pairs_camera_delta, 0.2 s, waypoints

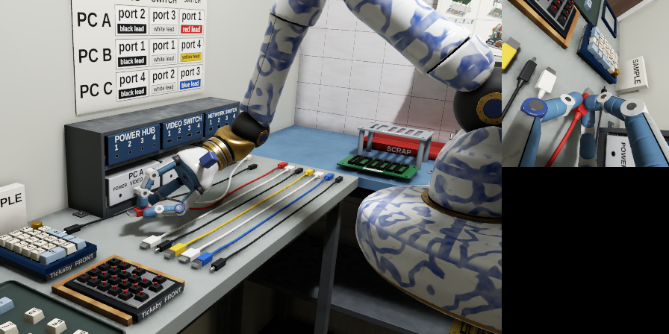R -184 70 872, -73 57 -38, -68 -60 41, 6, tips 0 -13 146, 6 3 141, -9 10 146. Base. Camera 383, 6 -95 -29

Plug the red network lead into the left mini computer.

position x=+13 y=-12 z=+19 rotation rx=-1.6 ry=+12.5 rz=+3.2 grip=-6 thumb thumb_x=+0 thumb_y=+17 thumb_z=-10 index index_x=-10 index_y=-5 index_z=-7 middle middle_x=+20 middle_y=-17 middle_z=-16 | base forward=+0 left=+0 turn_left=+0.0
